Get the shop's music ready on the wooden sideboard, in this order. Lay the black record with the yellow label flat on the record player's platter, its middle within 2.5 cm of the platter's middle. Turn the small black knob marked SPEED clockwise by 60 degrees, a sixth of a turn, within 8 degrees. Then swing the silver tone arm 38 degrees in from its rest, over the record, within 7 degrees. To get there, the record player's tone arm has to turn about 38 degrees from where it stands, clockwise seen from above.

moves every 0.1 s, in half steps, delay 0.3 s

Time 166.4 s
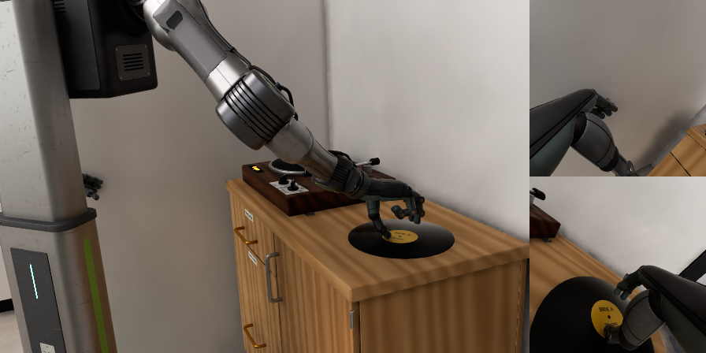C515 R567619547532594512588466532063t518519647i528600649m508600649r488548578l475546571e491533469 L350618671582553523522508403114t518513647i525376648m505376649r485375645l467377622e288567557

R404516461500500497500t499476499
R404516461
R402516459t499476499
R407512461499498499500t499484500i500499500m500498500
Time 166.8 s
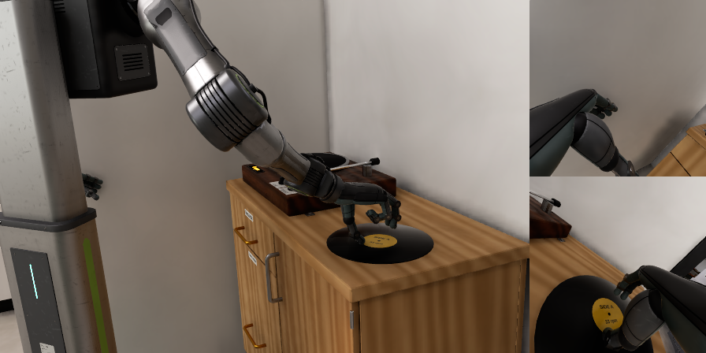C515 R553619542531594512589467532067t518515647i528600649m508600649r488548578l475546571e479531462 L350618671582553523522508403114t518513647i525376648m505376649r485375645l467377622e288567557

R422492468490488501500t499496500i500495500m500495500
R441472478482476504500t499501500i500492500m500492500
R458466489477466506500t499506500i500490500m500490500
R465470496476460510500t500511500i500490500m500490500
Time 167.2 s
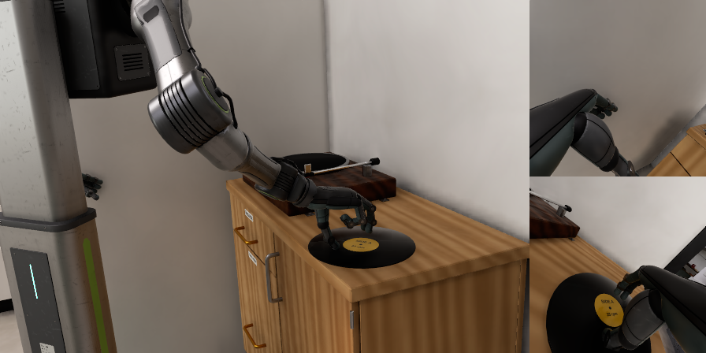C515 R538619536530595512588467533066t519515648i528599649m508598649r488548578l475546571e465529457 L350618671582552523522508403114t518513647i525376648m505376649r485375645l467377622e288567557

R466482497476456510500t500511500i500490500m500490500
R467492499479454510500t500510500i500494500m500495500
R469496497482452510500t500510500i500494500m500495500
R470500499484452510500t500503499i500496499m500497499
